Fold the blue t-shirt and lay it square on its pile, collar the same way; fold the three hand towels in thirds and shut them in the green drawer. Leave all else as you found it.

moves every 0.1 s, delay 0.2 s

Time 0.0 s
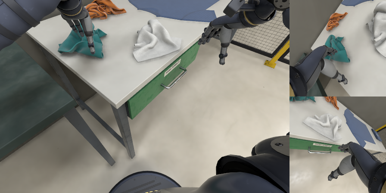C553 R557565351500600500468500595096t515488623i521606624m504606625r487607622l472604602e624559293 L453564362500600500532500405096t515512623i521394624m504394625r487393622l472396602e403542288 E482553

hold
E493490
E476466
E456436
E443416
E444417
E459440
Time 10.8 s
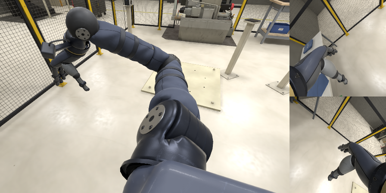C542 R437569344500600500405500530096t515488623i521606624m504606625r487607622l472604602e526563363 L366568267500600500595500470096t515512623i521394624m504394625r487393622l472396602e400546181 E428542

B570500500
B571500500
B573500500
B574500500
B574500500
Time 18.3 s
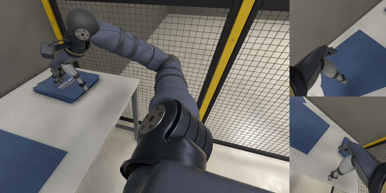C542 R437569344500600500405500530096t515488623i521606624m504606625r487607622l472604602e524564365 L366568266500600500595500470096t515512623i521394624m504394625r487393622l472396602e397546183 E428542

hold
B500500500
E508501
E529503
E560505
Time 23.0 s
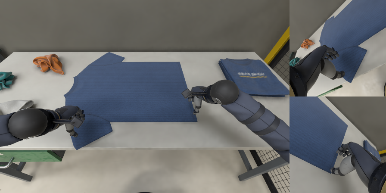C548 R554620345500600500499500600057t515511625i521583625m504583625r488584622l473585609e616595272 L434620318500600500500500400057t515489625i521417626m504417625r488417622l472414610e365560253 E500548

R500520500e497508492 L500520498
R500510499 L500510499
R500503500
L500500500
hold
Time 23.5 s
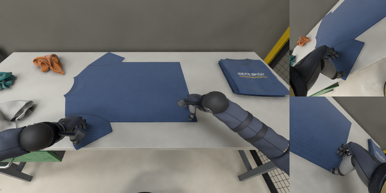C549 R553631346500600500499500600057t515511625i521583625m504583625r488584622l473585609e613600269 L433631316500600500500500400057t515489625i521417626m504417625r488417622l472414610e365563252 E500548

hold
R500501500 L500501501
R500502500 L499503501
R500503500 L499504501
R500503501 L499504501
R500502501 L500504502
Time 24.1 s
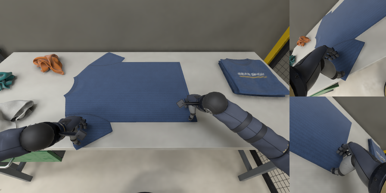C549 R553632346500600500500500600057t515511625i521583625m504583625r488584622l473585609e613600269 L433632316500600500500500400057t515489625i521417626m504417625r488417622l472414610e365563252 E500548

R500501501 L500503502
R500501501
R500502501 L500501501
L499502501
R500501500 L499502502
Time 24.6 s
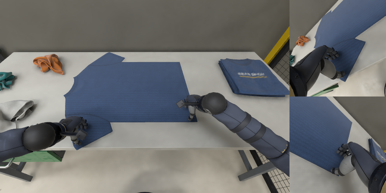C549 R553633346500600500500500600057t515511625i521583625m504583625r488584622l473585609e613600269 L433634317500600500500500400057t515489625i521417626m504417625r488417622l472414610e365564252 E500548

R500502500 L499501502
R500502501 L500501502
hold
hold
hold
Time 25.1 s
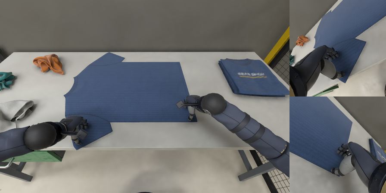C549 R553634347500600500500500600057t515511625i521583625m504583625r488584622l473585609e613601268 L433634318500600500500500400057t515489625i521417626m504417625r488417622l472414610e365564253 E500548

R500500500
R500501500 L499501499
R500502500 L499502500
R500502499 L500502500
hold
R500502500
L500501500
R500502500 L500502500
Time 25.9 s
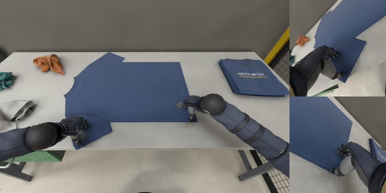C548 R553635347500600500500500600057t515511625i521583625m504583625r488584622l473585609e613601268 L433635318500600500500500400057t515489625i521417626m504417625r488417622l472414610e365565253 E500548

hold
Li500501500
R500503500
Lt501501499
Rt501500500i500499501
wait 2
Rt501500499
Lt500500501
hold
Rm500501501
Rt499500501
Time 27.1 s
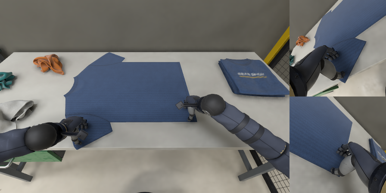C548 R553635347500600501500499600057t516511624i521583626m504583625r488584622l473585609e613601268 L433635318500600500500500400057t515490624i521417625m504417625r488417622l472414610e366565253 E500548

Rt499506501i500496500m500495501r500495500l500495500 Lt500495500i500505500m500505500r500505500l500504500
Rm500495500
Rt500505500m500495500r500495500l500496500 Li500505500m500505500r500505500
Rt500504500i500494500m500494500r500495500l500496500 Lt500496500i500505500m500505500r500505500l500503500
Rt500504500r500495500l500496500 Lt500496500i500505500m500505500r500505500l500503500
Rt500504500i500494500m500495500r500495500l500496500 Lt500496500i500505500m500505500r500505500l500503500
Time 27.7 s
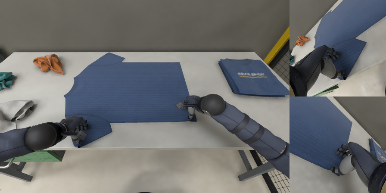C548 R553635347500600501500499600049t515516625i521579626m504578625r488579622l473580609e613601268 L433635318500600500500500400049t515486625i521421626m504422625r488422622l472418610e365565253 E500548

Rt500504500i500493500m500495500r500495500l500496500 L500501500t500496500i500506500m500505500r500505500l500503500
Rt500505500i500493500m500495500r500495500l500496500 Lt500495500i500506500m500505500r500505500l500503500
Rt500505500i500493500m500495500r500495500l500496500 Lt500495500i500506500m500505500r500505500l500503500
Rt500505500i500492500m500495500r500495500l500495500 Lt500495500i500506500m500505500r500505500l500503500
Rt500505500i500492499m500495500r500495500l500495500 Lt500495500i500506500m500505500r500505500l500503500
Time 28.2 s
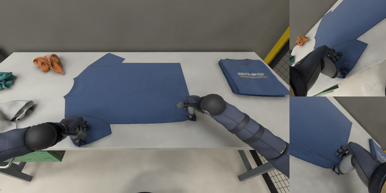C548 R553635347500600501500499600035t515521625i521571626m504571625r488571622l472573609e613601268 L433635318500600500500500400036t515480625i521429626m504429625r488430622l472423610e366565253 E500548

Rt500506500i500492499m500495500r500495500l500495500 Lt500494500i500506500m500505500r500505500l500504500
Rt500506500i500493500m500495500r500495500l500495500 Lt500494500i500507500m500505500r500505500l500504500
Rt500506500i500494500m500495500r500495500l500495500 Lt500494500i500507500m500505500r500505500l500504500
Rt500506500i500494500m500495500r500495500l500495500 Lt500494499i500507499m500505500r500505500l500505500
Rt500506499i500493499m500495500r500495500l500494500 Lt500494499i500508499m500505500r500505500l500505500
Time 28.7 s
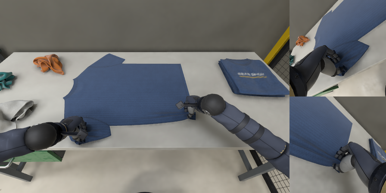C548 R553635347500600501500499600019t515528625i521561626m504563625r488563622l472566609e613601268 L433635318500600500500500400021t515473625i521437626m504436625r488438622l472429610e366565253 E500548

Rt500506499i500493499m500495500r500494500l500494500 Lt500495500i500507500m500505500r500505500l500506500
Rt500506500i500493500m500495500r500494500l500494500 Lt500496500i500506500m500505500r500505500l500506500
Rt500505500i500494500m500495500r500494500l500494500 Lt500496500i500507499m500505500r500505500l500506500
Rt500506500i500499500m500495500r500494500l500494500 Lt500495500i500508499m500505500r500505500l500506500
Rt500503499i500499499m500494500r500494500l501494500 Lt500495500m500505500r500506500l500506500
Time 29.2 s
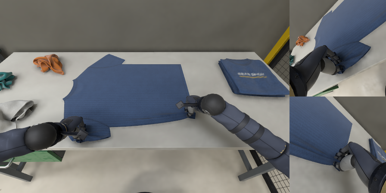C548 R553635347500600501500499600006t515534625i521554626m504556626r488554622l472557609e613601268 L433635318500600500500500400006t515466625i521446626m504444625r488445622l472437610e365565253 E500548

Ri500500499m500494499l501495500 Lt500494500m500505500r500506500l501507500
Rm500493499 Lt500496499m500506499l501507499
Rt500510498i500495499m500498499 Lt500494498i499504499m500502499l501507499
Rt501515496i499493497m500498498 Lt500489497i499507498m500503499
Rt501518495i499492497 L500502500t501485496i499508497m500503498
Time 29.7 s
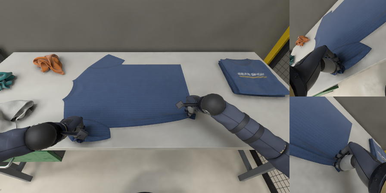C548 R553635347500600501500499600004t515532626i521551626m504550626r488548622l473549610e613601269 L433635318500600500500500400000t515465626i522450626m504450626r488453622l473448609e365565253 E500548

Ri499491497
Lt501485495
Li499509497
hold
R501502500499500500500t502524492i498487495m501494497 L500498501t502477491i498513494m501505497
R501500501498500500500t504535484i497481491m501491495 L500492503t503467485i496519491m501508496
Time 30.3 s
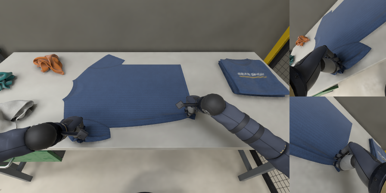C548 R553635347500600501500499600003t515534625i522552626m504552626r488548622l473549610e613601269 L433635318500600500500500400000t515464625i522450626m504450625r488453622l473451609e366565253 E500548

R500497502498500499500t505539481i497478490m501490495 L500485507t504463481i495521489m501509495
R500493503497500499500 L500479509
R500491503497500500500 L500477511
R500491503497500500500t504539481m501489495 L500478512i496522489
R500492503496500500500i496478489 L500479515499500500500
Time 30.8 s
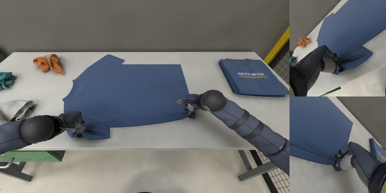C549 R553632347501600496500504600002t515535625i522551626m504552626r488548622l473549610e612600271 L433626321500600500500500400000t515461625i523449626m504451625r488454622l473451609e365562254 E500548

R500492505496500500500 L500481517498500500500
R500493505496500500500 L500482519498500500500
R500494505495500500500 L500483521498500500500
R501495505495500500500 L500485522498500500500
R500495506495500500500 L500486523498500500500
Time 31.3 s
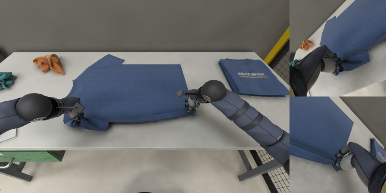C549 R553628349501599488500512599001t515535625i522552626m506552626r488548622l473549610e610598277 L433616331500600497501497400000t515461625i522449626m504451625r488454622l473451609e367562260 E500548

R500496506494500500500 L500488523498500500500
R500496507494500500500 L500490523497500500500
R500496508495500500500 L500491524
R500497508495500500500 L500492525498500500500
R500497507495500500500 L500493523498500500500e509498518
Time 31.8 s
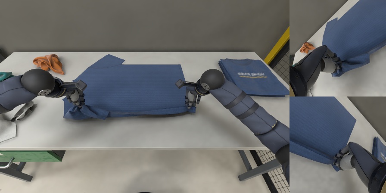C549 R553626352501598479500521598001t515535625i522552626m506551626r488548622l473549610e607596282 L433610342500600492500492400000t515461625i522449626m504451625r488454622l473451609e370563268 E500548

R500498506496500500500 L500495517
R500499504 L500498510
R500500501499500500500 L500499504500500500500
hold
hold
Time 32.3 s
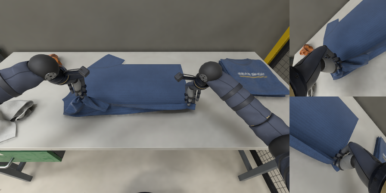C549 R553625355500596472500528596001t515535625i522551626m506551626r488548622l473549610e604594286 L432608351500599490500490401000t515461625i522449626m504451625r488454622l473451609e374563275 E500548

hold
hold
hold
hold
hold
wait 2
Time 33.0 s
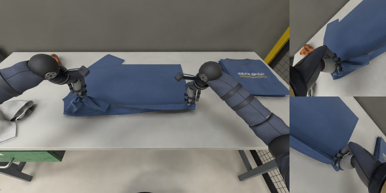C549 R553625355500596472500528596001t515535625i522551626m506551626r488548622l473549610e604594287 L433607351500599490500490401000t515461625i522449626m504451625r488454622l473451609e374563276 E500548

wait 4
R500499502499500500500 L500500506499500500500
R500498504497500500500 L500501513498500500500
R500498507496500500500 L501502520497500500500
R500499508495500500500 L500502524497500500500
R500499508494500500500 L500502526498500501500
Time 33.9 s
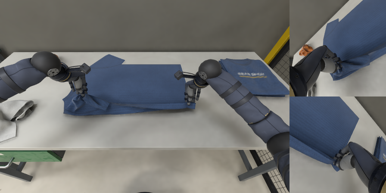C548 R553624356500595469500531595001t515535625i522551626m506551626r488548622l473549610e603594288 L432608355500599488500488401000t515461625i522449626m504451625r488454622l473451609e376563278 E500548

R500499508494500500500 L500503525498499501500
R500499508495500500500 L501505524497499500500
R500500508495500500500 L500506524497500500500
R500501509495500500500e494491510 L500508524498500500500
R500503508495500500500e495489510 L500510523498500500500
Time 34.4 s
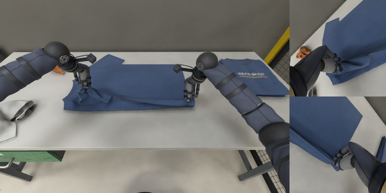C549 R553624360500591459500541591001t515535625i522551626m506551626r488548622l473549610e599591293 L433610369500598482501482402000t515461625i522449626m504450625r488454622l473451609e383565288 E500548

R501503508495500500500 L500512522498500500500
R500504508495500500500 L500513522498500500500
R500505508495500500500 L500515521498500500500
R500505508495500500500 L500515521498500501500
R500505508494500500500 L500516520498500501500
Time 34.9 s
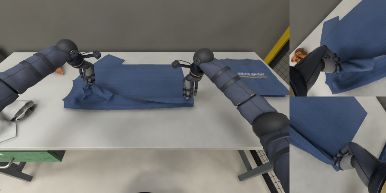C549 R553626365500587450500550587001t515535625i522551626m506550625r488548622l473549610e594587299 L432616381500597477501477403000t514461624i522449626m504450625r488454622l473451609e393567297 E500548

R500505508494500500500 L500516519499500500500
R500506508495500500500 L499517518499500500500
R500506507496500500500 L499517517499500500500
R500505505496500500500t505540480 L500514514499500500500
R500504504 L501510509
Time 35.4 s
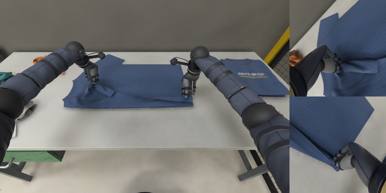C549 R553628369500581442500558581001t515535625i522551626m506550625r488548622l473549610e587583304 L432626392500596473501473404000t514461624i522449626m504450625r488454622l473451609e405569305 E500548

R500502502499500500500
L500501500
hold
hold
hold
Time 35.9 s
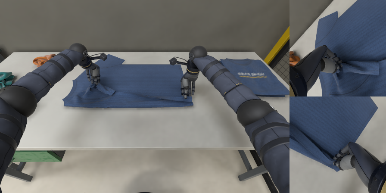C549 R553630370500579439500561579001t515535625i522551626m506550625r488548622l473549610e583582306 L432629395500596472501472404000t514461624i522449626m504450625r488454622l473451609e412570308 E500548

hold
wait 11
R501500501502500500500t504536483i497481492m499493496r500501500l499502500 L500500502501500500500t505468484i497520491m501507496r500498500l499498501
R501500502504500500500t502518492i499497498m498505499r499511501l497510501 L500500503503500500500t502486494i499503498m500495500r500492500l498492502
R501500504506500500500t500494498i499517500m498515500r499522501l498522501 L500500504504500500500t501511499i499484500m500485500r498476501l498480502
R500499506508500499500t500483499i500523500m499520500r499524501l500523500 L500499506505500500500t500523501i500477500m500480501r499473500l500474500
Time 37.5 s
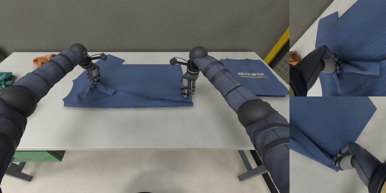C549 R553630371500580441500559580001t515535625i522550626m506550625r488548622l472550610e584582306 L432629396500596473501473404000t515461624i522449626m504450625r488453622l472450609e412570308 E500548

R500498508508500499500t500478500i499523498m499516499r501515499 L500499507505500500500t501527501i499478499m500478500r500480500
R500499510508500500500i499514499m500514500r501509498l501508499 L500500508505500500500t500516500i500486499m500486500r501490499l502490498
R500499511509500500500t500495500i500505499m500507500r501505499l501506499 L500500509505500500500t500504500i500495500l501496499
R500499511509500500500 L501499508505500500500t500499500i500499500e500498502
R500499511509500500500i500499500 L500499507505500500500
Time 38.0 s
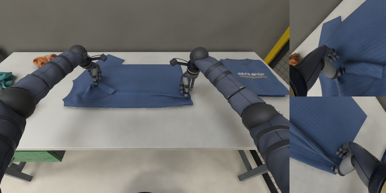C549 R553630375501588453500547588045t515516624i521577625m504575625r487574622l471575610e587583304 L432629400500598482501482402044t515484624i521424625m504424625r487424622l472423609e411571307 E500548

R500498510509500501500 L500498507505500500500
R500497509508500501500 L500497505504500500500
R500495508508500500500 L500495504503500500500
R500492508509500500500 L500493504503500500500
R500489507509500500500 L500489504503500500500
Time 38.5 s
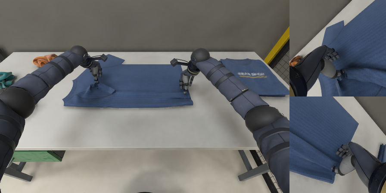C549 R553629382500595468500532595045t515517624i521576625m504576625r488576622l472579609e589585303 L432628404500600490501490400044t515483624i521424625m504423625r487423622l472422609e411570307 E500548

R500485506509500500500e505503496 L500486503503500500500
R499482506509500500500 L500483502
R500480506508500500500 L500480502502500500500
R500478506508500500500 L500478502503500500500
R500476505509500500500 L500477501503500500500
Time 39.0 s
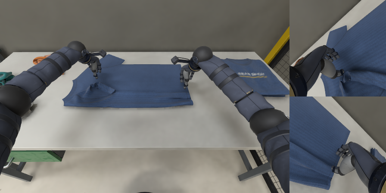C549 R553621386500599484500516599045t515517624i521576625m504576625r488576622l472579609e592585301 L432621406500600495501495400044t515483624i521424625m504423625r487423622l472422609e410568307 E500548

R500475504508500500500 L500476501502500500500
R500479503506500500500 L499480500502500500500
R500486502505500500500 L500486500
R500493501 L500493500
hold
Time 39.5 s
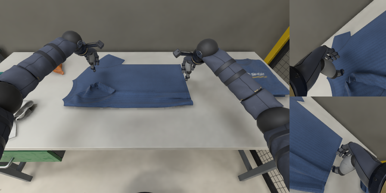C548 R553609389500600498500502600045t515517624i521576625m504576625r488576622l472579609e596582300 L432609406500600500501500400044t515483624i521424625m504423625r487423622l472422609e406564306 E500548

hold
hold
L500501492t500495500i500504500m500504500r500504500l500504500
L500502483t500488500i500512500m500512500r500512500l500512500e481500488
L500504476t500488500i500512500r500512500
L500505472t500489500i500512500m500512500r500512500l500512500
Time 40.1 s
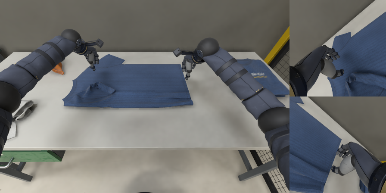C549 R553608389500600500500500600045t515517624i521576625m504576625r488576622l472579609e596582300 L432608405500600500501500400042t515482624i521425625m504424625r487424622l472422609e405564305 E500548

L500508471t500497499i500502499m500501500r500506500l500505500
L501510473t501486496i500507498m500503499r500504500l500504500
L502511476t500499500i500501500m500501500
L502512478500501500500t501490497i500507499m500505499
L501513480500502500500t499504502i500499501m500502501
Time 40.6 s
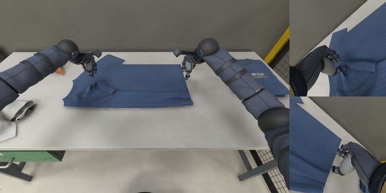C549 R553608389500600500500500600045t515517624i521576625m504576625r488576622l472579609e596582300 L433612391500600500501500400014t516467623i521438625m504436625r487439622l472437609e392566296 E500548

L501515481500503499500t500496499i500502499m500501499
L503518482501506499500t501487496i499507498m500503499
L504521483502508500500t500499500i500501500m500501500
L504523488502508500500t500496499i500503500m500503500
L504522496503507499500t499510503i500496501m500499501e498507495
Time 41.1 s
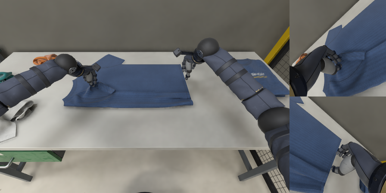C549 R553608389500600500500500600045t515517624i521576625m504576625r488576622l472579609e596582300 L434620380500600501495501400002t516459622i521444624m504440624r487440622l472438609e386570289 E500548

L505519507503506499500i500496501e503505501
L505516517504505500500
L505509523504503499500
L505503525504502499500
L505500527504502499500
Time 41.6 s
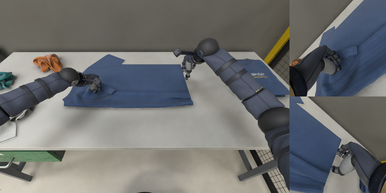C548 R553608389500600500500500600045t515517624i521576625m504576625r488576622l472579609e596582300 L436631381501600507483507402009t515465624i521441625m504441625r487440622l472438609e386574287 E500548

L506500528504502500500
L506500528504501500500
L506500528504500499500
L505500529503500499500
L505500529503500500500
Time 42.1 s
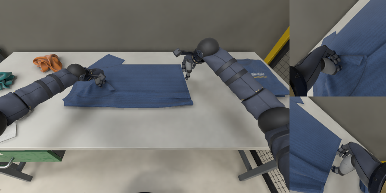C549 R553608389500600500500500600045t515517624i521576625m504576625r488576622l472579609e596582300 L439632397503599514479514403010t515466624i521440625m504441625r487440622l472438609e398577297 E500548

L505500527504500500500
L503499523504499499500
L500493520503498499500
L497486518501496500500
L494478514500495501500
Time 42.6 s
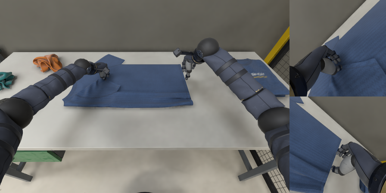C549 R553608389500600500500500600045t515517624i521576625m504576625r488576622l472579609e596582300 L442632411504598519480520404010t515466624i521440625m504441625r487440622l472438609e409577304 E500548

L493474509500494501500e501483506
L492472504499493500500
L491473501497493500500
L491474500497493500500
L492474500497494500500
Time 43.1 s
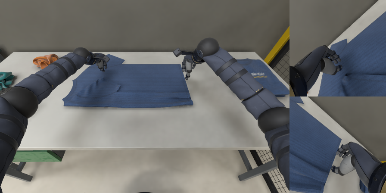C549 R553608389500600500500500600045t515517624i521576625m504576625r488576622l472579609e596582300 L439620417502598519489520403010t515466624i521440625m504441625r487440622l472438609e412570308 E500548

L493479500497495500500
L495485500498496501500
L498493500
hold
hold
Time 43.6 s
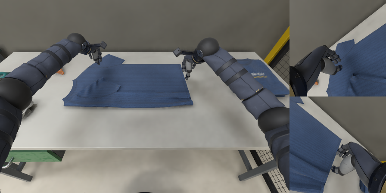C549 R553608389500600500500500600045t515517624i521576625m504576625r488576622l472579609e596582300 L434609417500599514500514401010t515466624i521440625m504441625r487440622l472438609e412563309 E500548

hold
hold
B507500500
B518500500
B530500500
B541500500
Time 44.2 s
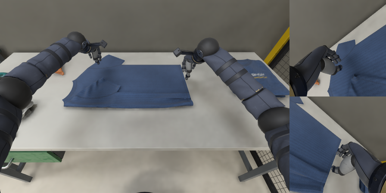C548 R553608390500600500500500600045t515517624i521576625m504576625r488576622l472579609e596582300 L434607418500599515500515401010t515466624i521440625m504441625r487440622l472438609e412563310 E500548

B550500500
R500501502 B556500499
B559500499
B560500500
B558500500
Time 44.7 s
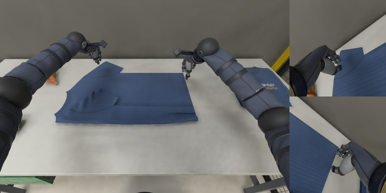C548 R553608389500600500500500600045t515517624i521576625m504576625r488576622l472579609e596582297 L434608417500599514500514401010t515466624i521440625m504441625r487440622l472438609e412563306 E500548

B553500500
B545500500
B535500500
B524500500
B512500500
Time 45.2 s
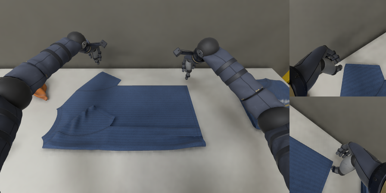C549 R553609389500600499500501600045t515517624i521576625m504576625r488576622l472579609e596582297 L434609417500599514500514401010t515466624i521440625m504441625r487440622l472438609e412563306 E500548

hold
hold
hold
hold
R500501501
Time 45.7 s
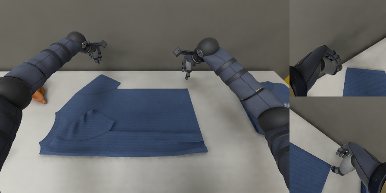C548 R553608390500600500500500600045t515517624i521576625m504576625r488576622l472579609e596582301 L434608418500599514500514401010t515466624i521440625m504441625r487440622l472438609e412563310 E500548

hold
hold
hold
hold
R500505497t500498500i500502500m500502500r500503500l500502500 L499505497499500500500t500502500i500498500m500498500r500498500l500498500
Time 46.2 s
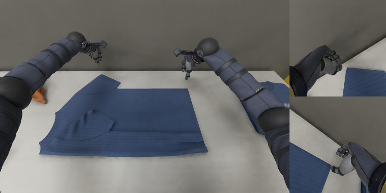C548 R553608389500600500500500600045t515517624i521576625m504576625r488576622l472579609e596582300 L434608417500599514500514401010t515466624i521440625m504441625r487440622l472438609e412563309 E500548

R500511493t500496500i500504500m500504500r500504500l500504500 L498511494497500500500t500510500i500490500m500489500r500490500l500491500
R500516489 L497516492495500500500t500518500i500482500m500482500r501487500l500482500
R500519488 L497519491494500500500t500521500i500480500r501483500l500483500
R500522488 L498522491494499500500i500486500m500486500l501488500
R500523490500499500500 L498523493494499500500r500490500l501493500
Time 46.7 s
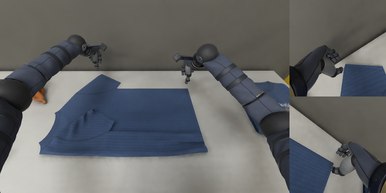C548 R553613386500600500500500600051t515514624i521580625m504580625r488580622l472583609e598584298 L433613415500600509500509400036t515478624i521427625m504427625r488429622l472425610e412565309 E500548

R500523493 L498523496495500500500
R500523495 L499523497497500500500
R500524496 L501524498498500500500
R500523497e498511493 L500523499
R500518498e497510495 L500519499
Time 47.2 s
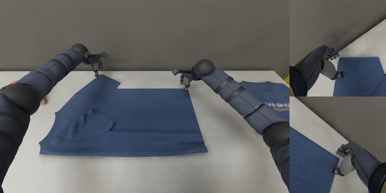C549 R553626382500600500499500600052t515513624i521580625m504580625r488580622l472583609e600590293 L432626411500600500501500400057t515490624i521417625m504417625r488417622l473415610e415569309 E500548

R500512500 L500512500
R500506500 L499506500
L500502500
hold
hold
